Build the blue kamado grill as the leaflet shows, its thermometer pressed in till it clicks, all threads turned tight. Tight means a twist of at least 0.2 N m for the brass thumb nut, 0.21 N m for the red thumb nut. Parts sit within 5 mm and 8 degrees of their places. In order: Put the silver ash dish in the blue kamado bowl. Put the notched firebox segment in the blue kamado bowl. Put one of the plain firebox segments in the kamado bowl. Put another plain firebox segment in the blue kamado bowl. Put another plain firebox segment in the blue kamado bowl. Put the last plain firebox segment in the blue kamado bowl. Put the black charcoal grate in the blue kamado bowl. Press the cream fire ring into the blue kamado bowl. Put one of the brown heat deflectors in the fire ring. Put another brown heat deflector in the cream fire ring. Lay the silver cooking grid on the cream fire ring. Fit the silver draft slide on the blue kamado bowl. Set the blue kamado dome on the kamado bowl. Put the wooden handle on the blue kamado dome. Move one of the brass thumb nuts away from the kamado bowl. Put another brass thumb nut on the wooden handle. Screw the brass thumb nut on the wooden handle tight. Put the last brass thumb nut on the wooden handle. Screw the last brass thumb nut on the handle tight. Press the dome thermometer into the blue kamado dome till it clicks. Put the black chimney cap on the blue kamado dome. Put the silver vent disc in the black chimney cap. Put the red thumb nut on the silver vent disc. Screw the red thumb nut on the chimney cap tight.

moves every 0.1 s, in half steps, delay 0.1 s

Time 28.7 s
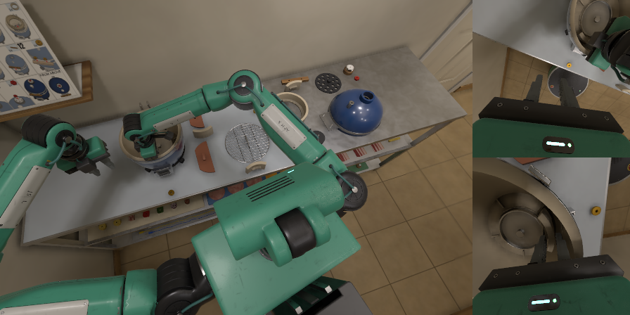C566 R415706347499600500527500404019e505631366 L397659314501600500587499549034e369618226

R504464500
R504464500
R504466500
R506466502
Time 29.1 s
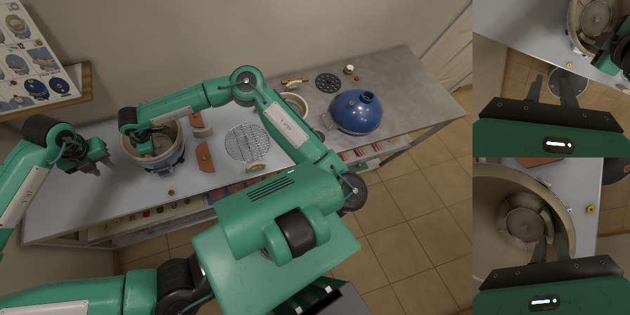C566 R416698347499600499528500404019e506627366 L397659314501600500587499549034e369618226

R512468506500498500500
R518470510
R526474516
R532478522
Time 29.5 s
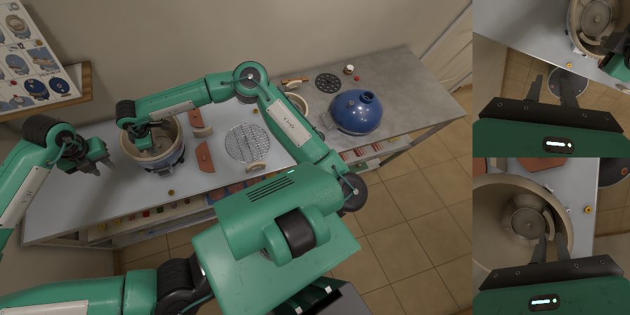C566 R417692349499600499529500404019e509623366 L397659314501600500587499549034e369618226

R544480531
R556484537500498500500
R571488547
R579492555e573488539
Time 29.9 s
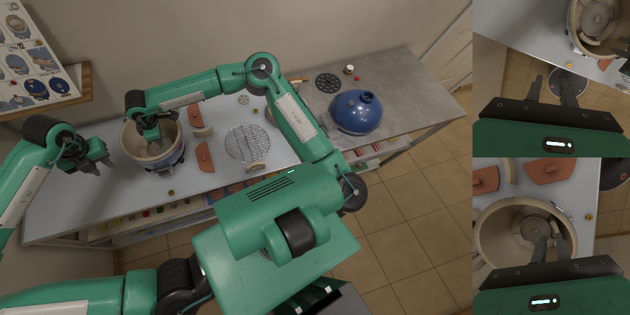C566 R424688354499600500529500404019e518620372 L397659314501600500587499549034e369618226

R585494561e578488537
R589496563 L504500500
R593498563500498498500 L518506516500490502500
R593498565 L537512538500480502500
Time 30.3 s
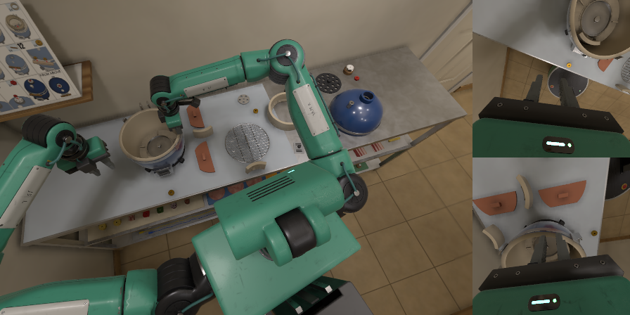C566 R443687368499600499530500405019e536618381 L397659314501600500587499549034e369618226

R593498567 L555520559500470500500e511468570
R593498565500498500500 L565526573500464500500e517462586
R593498563 L569530577500460500500e523464596
R591498565 L571530575502460500500e527472598
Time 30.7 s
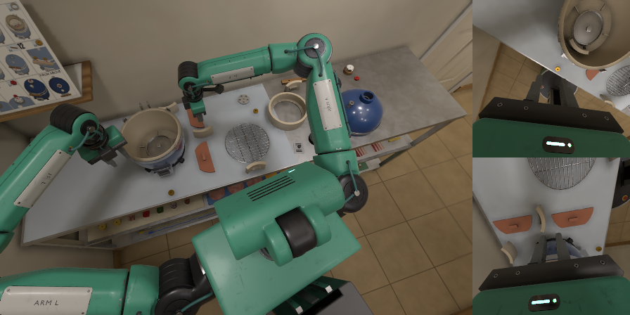C566 R463687382499600499531500405019e556619387 L407664326500600500575500566034e371612239

R591498565 L571530575502460500500e533474600
R591498563 L571530577502458500500e539476601
R591498563502498500500 L571530577500458500500e543482601
R591498565 L571532577500460500500e547488599
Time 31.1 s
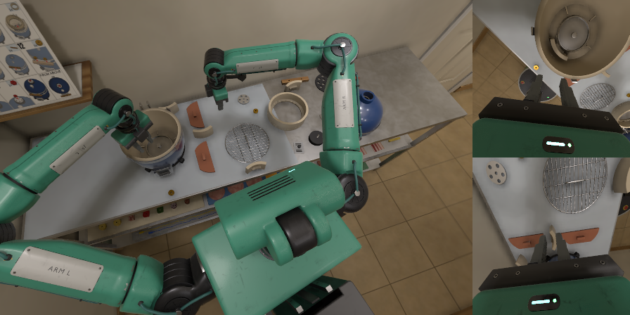C566 R482687396499600499532500405019e575621389 L422671342500600500552500586034e378606260

R591498563 L567536573502460500500
R591498563 L563538569502460500500
R589500563e562516491 L561542567502460500500
R589504563500498498500e558514489 L561550565500460500500
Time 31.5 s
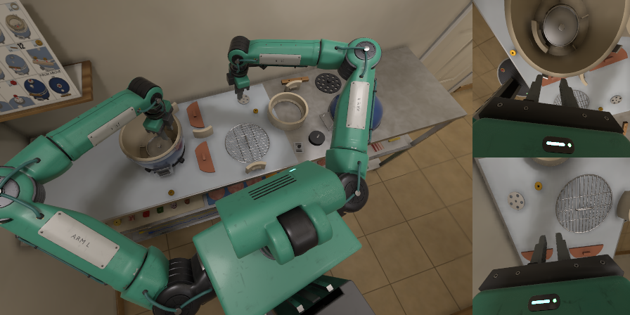C566 R502687410499600500532500405019e593624388 L436678359500600500524500597034e389604280

R589508561e552516489 L559558563500460500500
R587512561e548520489 L555564561502458500500
R585518561e544522489 L551570557502458500500
R583524559 L549574553502458500500
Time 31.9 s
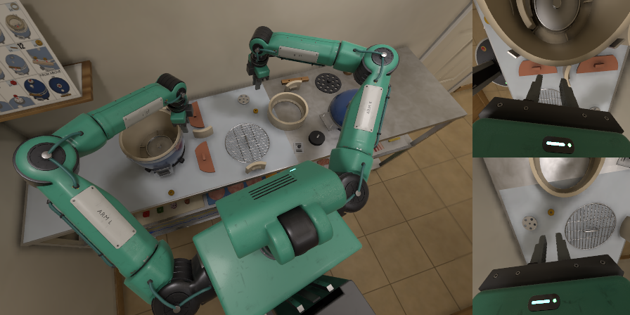C566 R521689424499600499533500406019e606628385 L449691373500600499493501600034e401608298

R583528557502498500500 L547578553502460500500
R581534557 L545576551502462500500e559546565
R581538557 L535560538502470500500e549538549
R581542557 L522536522502480500500e532528532
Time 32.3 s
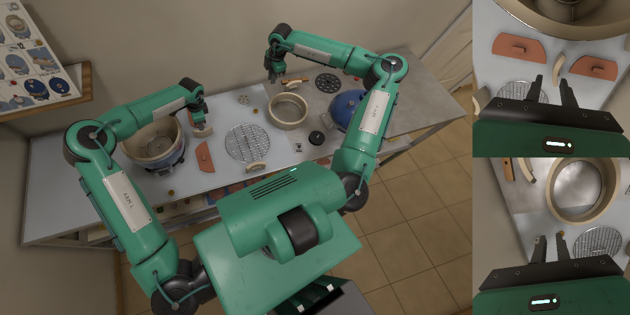C566 R539696437499600500534500406019e615633382 L459708385500600499464501593034e413616312

R581542555 L508516508502490500500
R579540555
R579542555500498500500e500518504 L500498498
R577542555 L500498498
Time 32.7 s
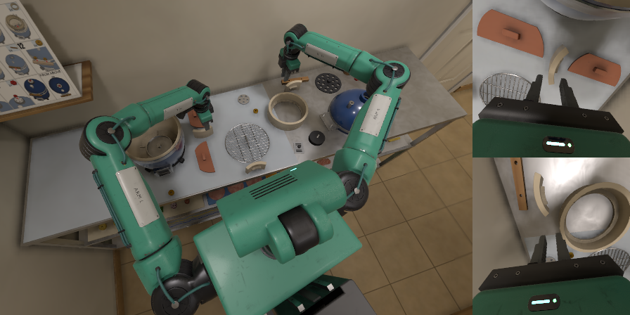C566 R557705450499600500534500406019e620639381 L462713388500600500455500589034e417619316

R561532543
R538520525502500498500
R516506510
hold
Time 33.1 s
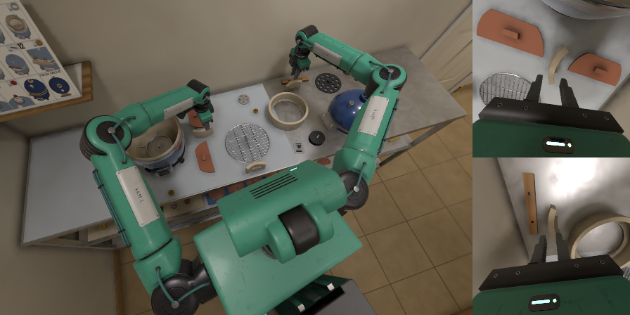C566 R570713459500600499535500406019e620642381 L463713389500600500455500589034e417619316

R500496498
hold
hold
hold
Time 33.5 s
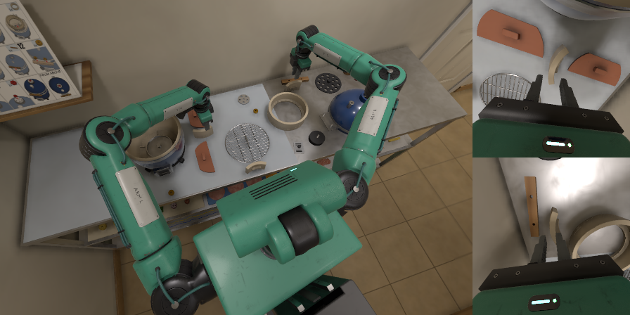C566 R570713460500600500535500406019e620642382 L462713389500600500455500589034e417619316

R498498494
R494498494 L498496494
hold
hold
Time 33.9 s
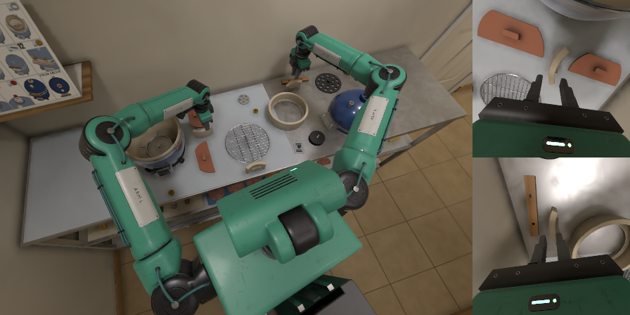C566 R570714460500600500535500406019e620642382 L462713388500600500455500589034e417619316

hold
L498516498
L498532498
L498542498
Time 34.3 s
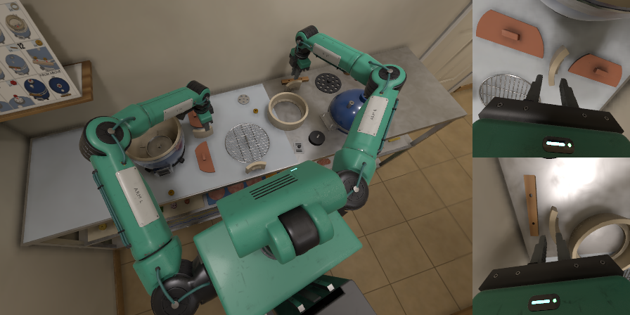C566 R570713460500600500535500406019e619642382 L462715388500600500455500589034e417620316

R498496496 L498542498500498500500
L500532496
L500518498
L500508498
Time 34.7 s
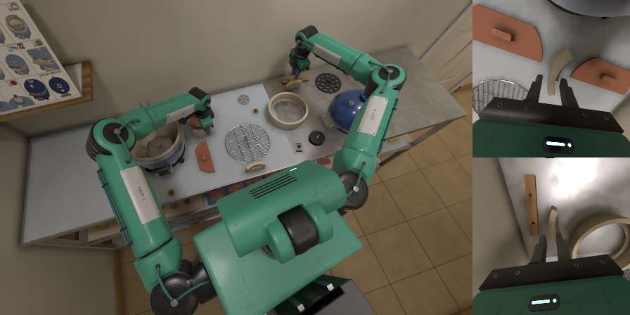C566 R570713460500600500535500406019e620642382 L462723388500600500454500589034e417625318

hold
hold
hold
L498496496500500500466
hold
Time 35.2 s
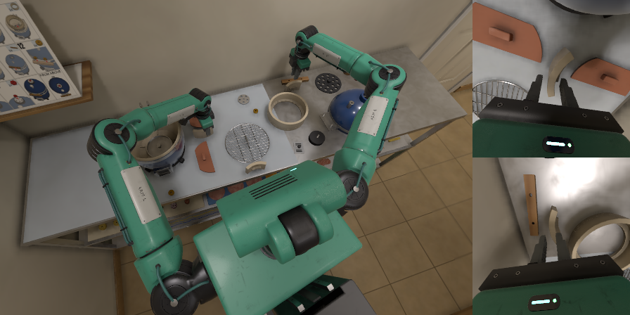C566 R570713459500600500535500406019e620642382 L462724388500600500454500589034e417625318

hold
hold
hold
hold
L500490498
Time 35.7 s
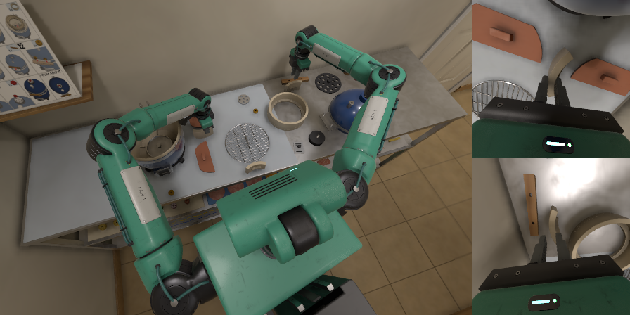C566 R570713459500600500535500406019e620642382 L462724388500600500454500589013e417625318

L500474498500494500500
L496448498500478500500
L492422496500458500500e506452484
L490402496500444500500e510438478
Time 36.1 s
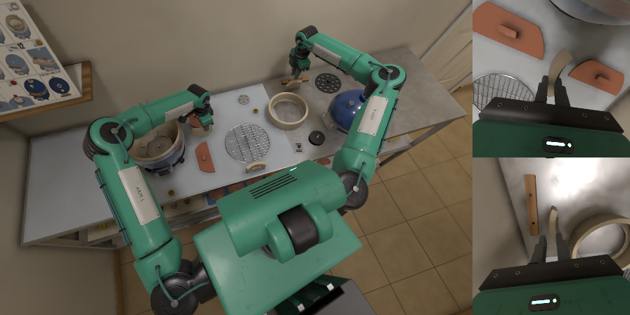C566 R570713460500600500535500406019e620642382 L461717388500600499445500583013e417622317

L490398496500436500500e510438476
L488400496500436500500e512442476
R500498498 L486402496500436500500
L482408496500436500500
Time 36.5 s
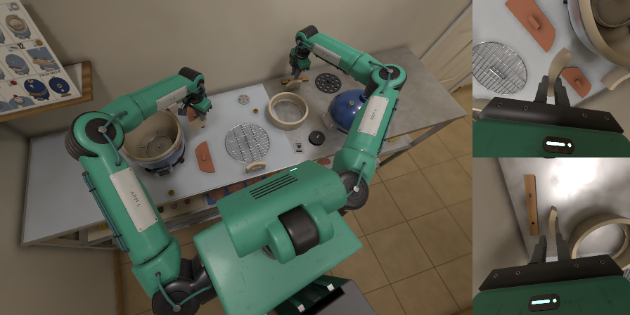C566 R570713459500600500535500406019e620642382 L459698388500600500416501554013e418608311

L478416496500438502500
L470426494500440502500
L462434493500440500500e496478480
L452444491500436500500e482490480
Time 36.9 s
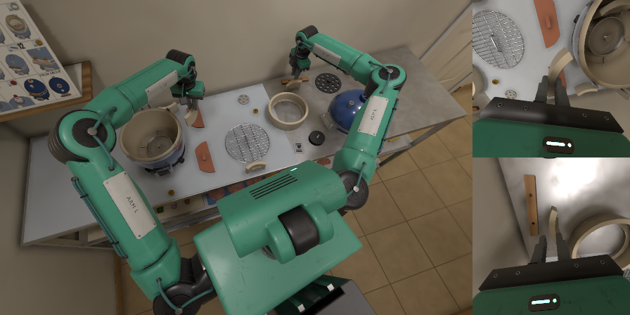C566 R570713460500600500535500406019e620642382 L454679388500600500400500505013e420598305

L438452491498432500500e470500480
L424464491500432500500e460508481
L414482489500434502500e450520481
L412496487500436502500e454524485
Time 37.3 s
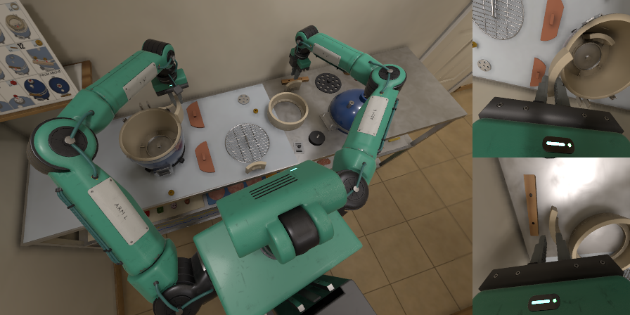C566 R570713460500600500535500406019e619642382 L440670386501600500410501457013e413596299

L416504487500440500500e456528487
L422516489498440500500e462530491
L424530489498434502500e460538495
L434550491500432502500e464540498
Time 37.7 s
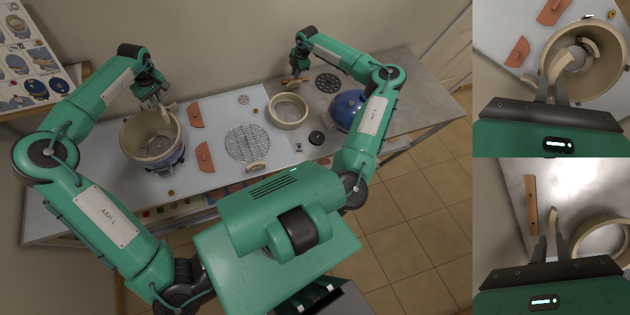C566 R570713459500600500535500406019e620642382 L422672385501600500439500421013e403601294

L450572491500432500500e466550502
L468570492500442500500e476544508
L482552494500460502500e486534510
L490526496500478502500e492524508
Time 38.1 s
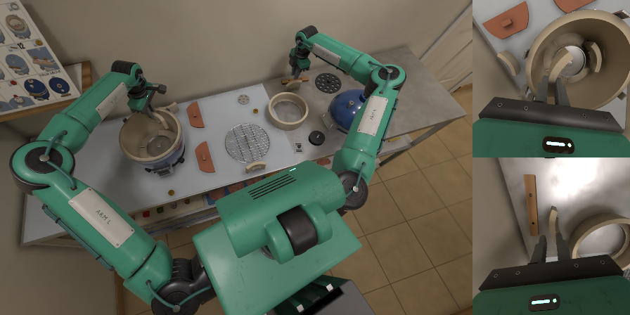C566 R570713460500600500535500406019e620642382 L412686384501600500480500402013e396609293

hold
hold
hold
hold
L502510504
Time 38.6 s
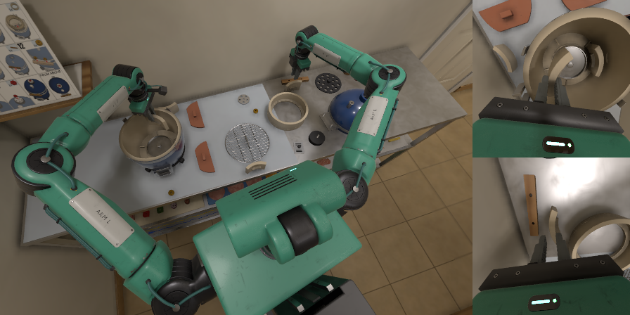C566 R570713459500600500535500406019e620642382 L412689384500600500486500401013e394612294

L504526512502500498500
L506540518
L506548518502500498500
L504556510
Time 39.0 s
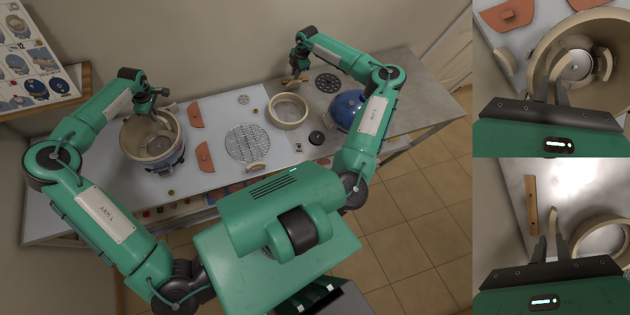C566 R570713460500600500535500406019e620642382 L413695387501600501486501401013e395615297

L500560502
L500560496
L500556494
L500542494
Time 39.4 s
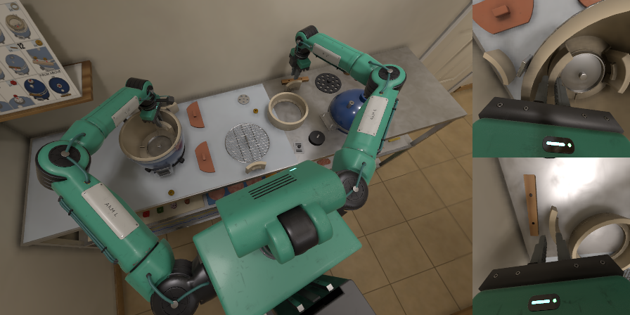C566 R570713460500600500535500406019e620642382 L413709388501600501486501401013e395622300

L498528494
L498512494e494522504
Le496518504
hold
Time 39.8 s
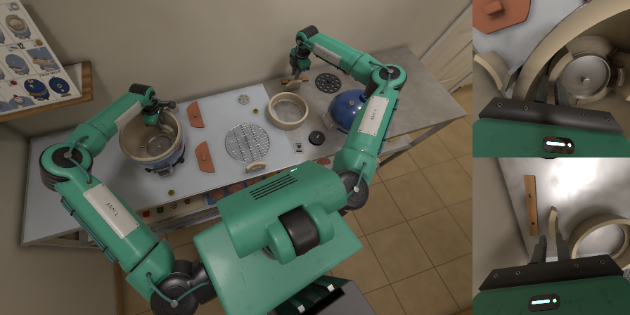C566 R570713459500600500535500406019e620642382 L413713388501600502486502401013e394625301

hold
L498492496
L498478496
L500464498
L502460496
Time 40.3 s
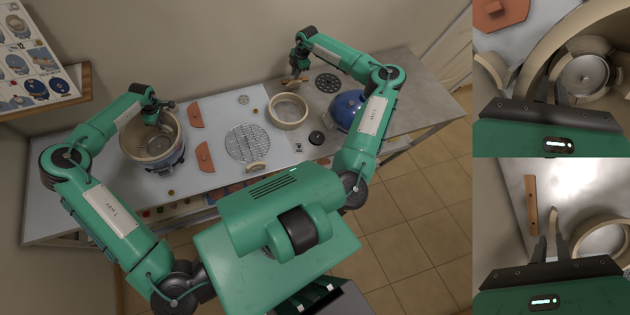C566 R570714460500600500535500406019e620642382 L413712388501600501486501401013e393625300

L502460496
L500464498
L498464498
L500464498
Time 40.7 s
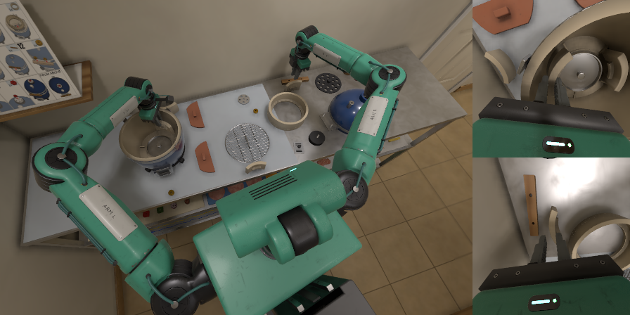C566 R570713459500600500535500406019e620642382 L413704388501600501486501401013e394622299

L500464496
L498464492
L496466488
L496466484500500498500
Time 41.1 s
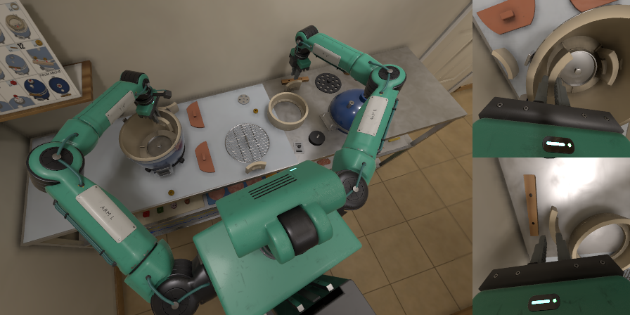C566 R570713460500600500535500406019e620642382 L413697387501600501486501401013e394618297

L498468482
L498470484
L498480490
hold
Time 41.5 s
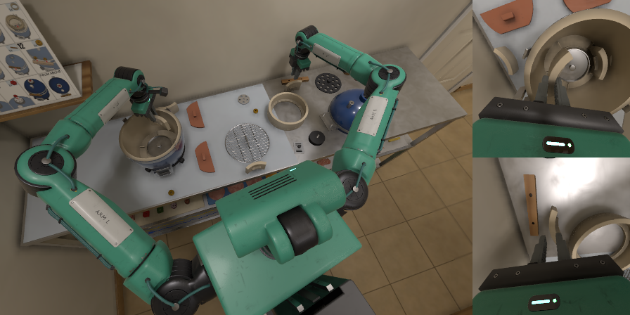C566 R570713459500600500535500406019e620642382 L412691384502600501486501401013e392615294

hold
hold
L502512502500498500500
L504524508500496500500
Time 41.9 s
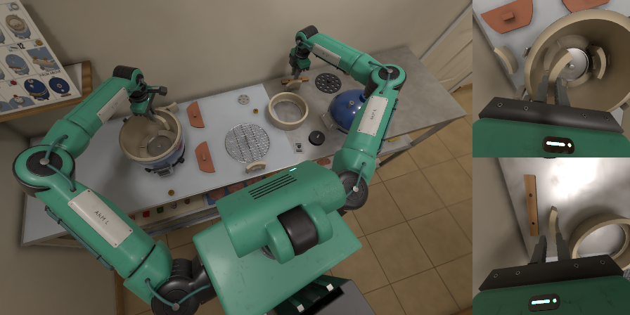C566 R570713460500600500535500406019e620642382 L412690384502600501486501401013e392615294

L504532512502496502500
L502534512502496502500
L502534508
L502532504
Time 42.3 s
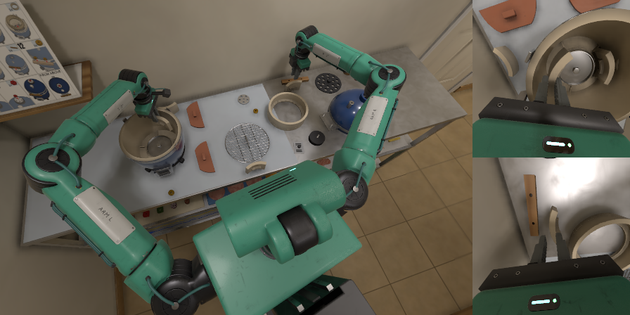C566 R570714460500600500535500406019e620642382 L413697387501600501489502401013e394618297

L500532500502498500500
L500532498e504516512
L500534496e504518514
L500530496e502520514
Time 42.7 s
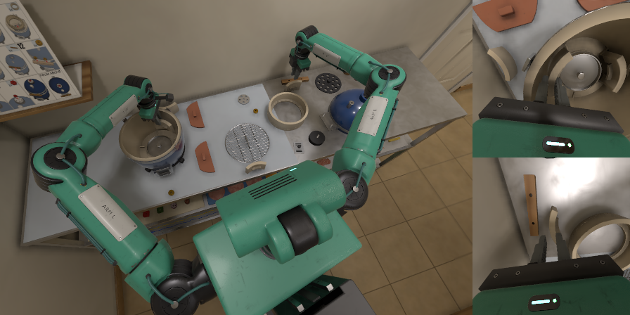C566 R570713460500600500535500406019e620642382 L413705388501600502490502401013e394621299

L500518498e502516510
Le504508508
L500498496
hold
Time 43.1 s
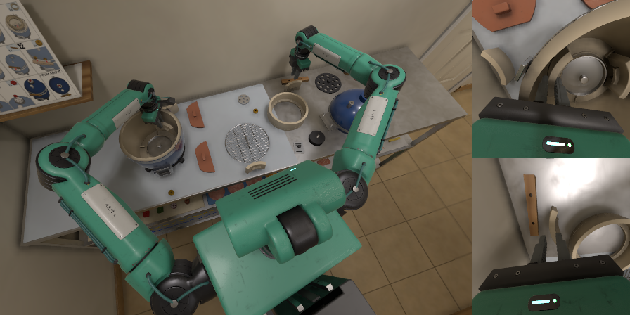C566 R570714460500600500535500406019e620642382 L413709388501600502490502401013e394623300

hold
hold
L500500496
L500504496
L498508496
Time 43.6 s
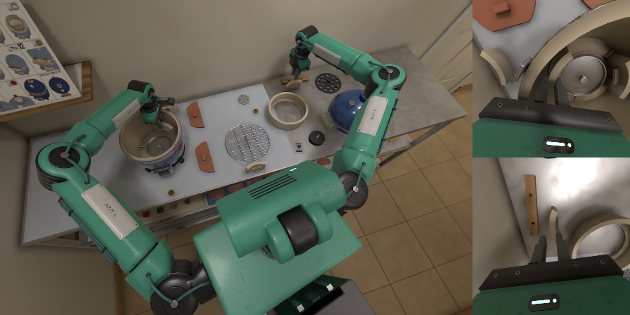C566 R570713460500600500535500406019e620642382 L413710388501600502490502401013e394623300

L498510498
L500508498
L500508496
L500508496
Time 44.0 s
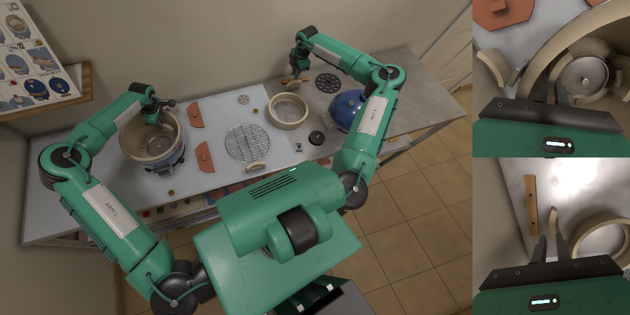C566 R570713460500600500535500406019e620642382 L413712388501600502490502401013e394625300

L498508494
L498508494
L498510494
L500498498500500500500
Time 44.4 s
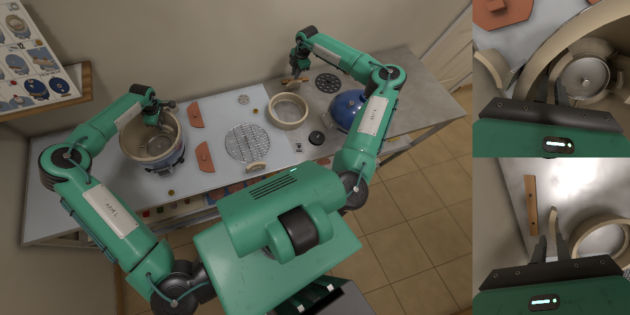C566 R570713459500600500535500406019e620642382 L413713388501600502490503401013e393625300

hold
hold
hold
hold
L498498496
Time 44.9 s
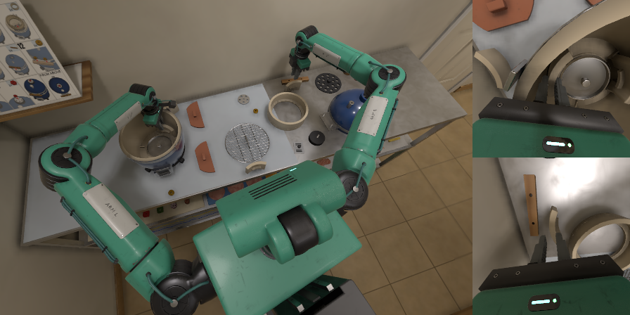C566 R570713460500600500535500406019e620642382 L413713388501600502490502401013e393625300

hold
L500486496
L500472496
L500460498
L500458498
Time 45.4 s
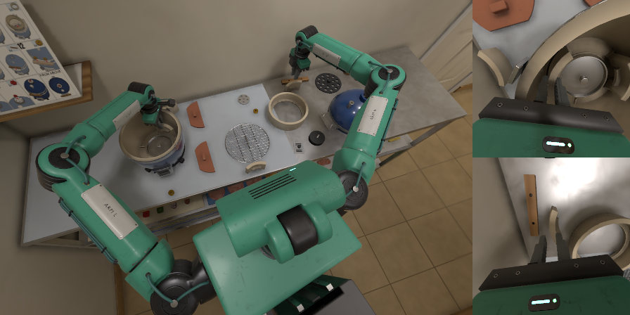C566 R570713460500600500535500406019e620642382 L413710388501600502490502401013e393624300

L500458498498500500500
L500458498
L500460496
L498462494
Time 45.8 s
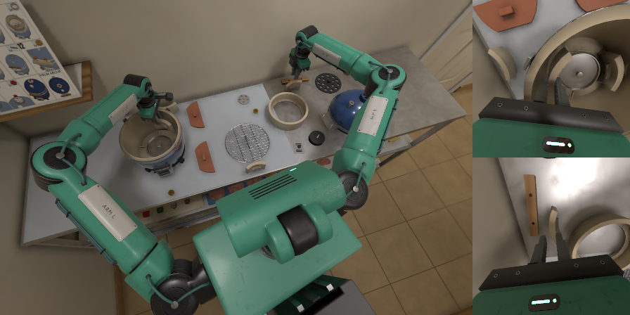C566 R570713460500600500535500406019e620642382 L413702388501600501490501400013e394620299

L496462488
L494460484
L496462482500502498500
L496464484
